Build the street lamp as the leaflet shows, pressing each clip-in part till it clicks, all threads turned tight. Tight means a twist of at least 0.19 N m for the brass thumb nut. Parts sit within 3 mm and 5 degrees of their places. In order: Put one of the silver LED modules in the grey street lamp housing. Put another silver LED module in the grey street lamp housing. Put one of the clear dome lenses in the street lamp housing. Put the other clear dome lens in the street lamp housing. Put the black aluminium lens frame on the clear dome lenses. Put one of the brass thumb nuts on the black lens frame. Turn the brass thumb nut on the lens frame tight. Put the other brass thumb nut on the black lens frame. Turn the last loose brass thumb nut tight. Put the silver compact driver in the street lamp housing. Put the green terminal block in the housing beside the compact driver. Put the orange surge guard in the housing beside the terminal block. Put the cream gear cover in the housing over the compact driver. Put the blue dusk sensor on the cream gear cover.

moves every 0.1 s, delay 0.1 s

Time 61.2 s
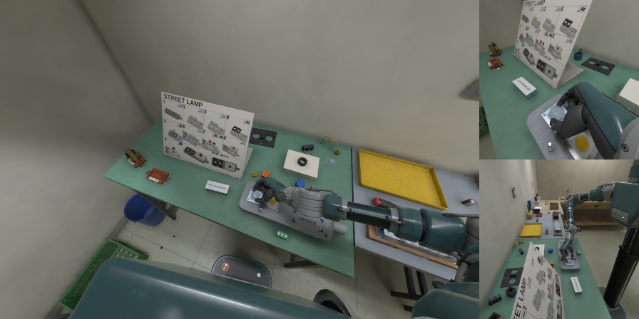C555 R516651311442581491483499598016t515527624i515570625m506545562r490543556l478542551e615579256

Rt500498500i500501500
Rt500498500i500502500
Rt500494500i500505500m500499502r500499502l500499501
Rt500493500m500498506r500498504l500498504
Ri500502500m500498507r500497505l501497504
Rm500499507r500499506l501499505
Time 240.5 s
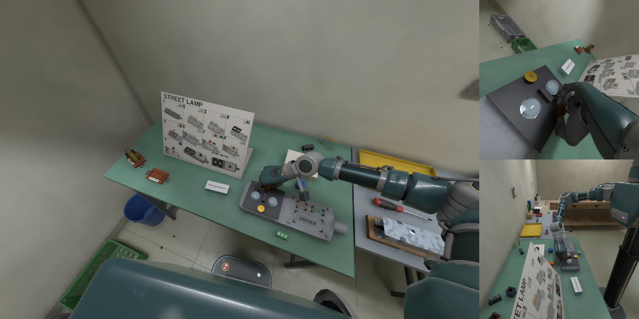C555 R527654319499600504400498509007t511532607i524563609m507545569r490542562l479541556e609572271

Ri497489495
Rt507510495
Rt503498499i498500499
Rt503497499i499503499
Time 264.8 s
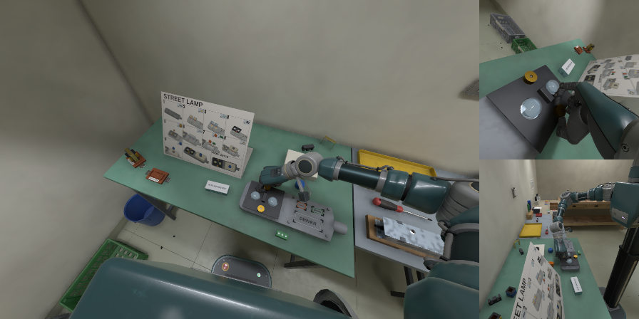C555 R527654319499600504400498509005t507533607i529561608m507545569r490542560l478541555e609572271

Rt508508495i494491494
Rt508509495
Rt508509495i494490494
Rt508509495
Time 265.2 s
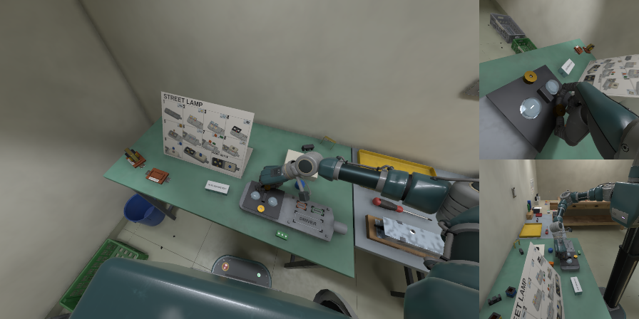C555 R527654319499600504400498509008t512532607i525563609m507545569r490542561l478541556e609572271

Rt508510495i496489494
hold
Rt503499499i498499499
Rt502498499i498502499
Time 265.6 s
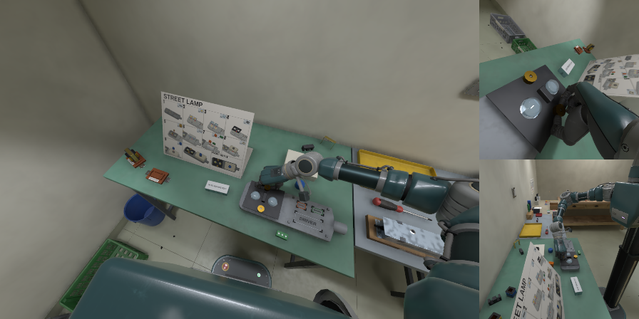C555 R527654319499600504400498509010t517530607i519564609m507545569r490542561l478541556e609572271

Rt502497499i499504499
Rt499497500i501504500
Rt494499500i506502500
Rt489501500i511499500
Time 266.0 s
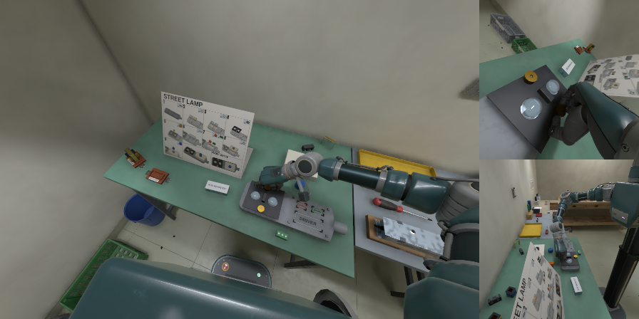C555 R527654319499600504400498509014t519527606i518568608m507545569r490542561l478541556e609572271

Rt487503500i511496500
Rt491504500i507495500
Rt499507499i500492498
Rt505511498i495489497
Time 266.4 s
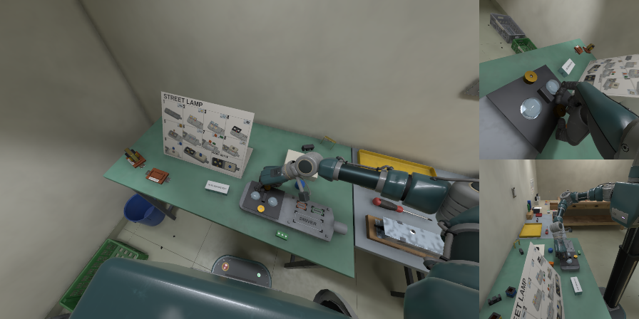C555 R527654319499600504400498509011t506529606i530565608m507545569r490542561l478541556e609572271

Rt508512497i494488496
Rt509508497i495491496
Ri495491495
Rt509508496i494491495
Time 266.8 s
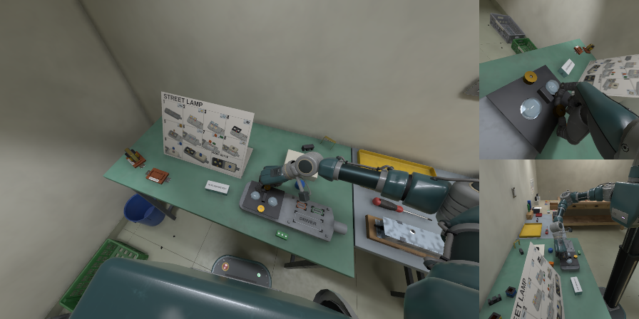C555 R527654319499600504400498509005t507533607i528561608m507545569r490542561l478541556e609572271

Rt509509496
Rt509509495i494490494
Rt509509495i495490494
Rt508510494i495489494
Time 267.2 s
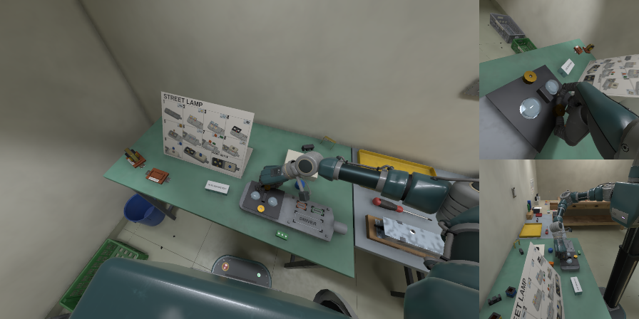C555 R527654319499600504400498509008t512532607i525563609m507545569r490542561l478541556e609572271

Rt507510494
Rt506510495
Rt502498499i498501499
Rt502497499i499504499
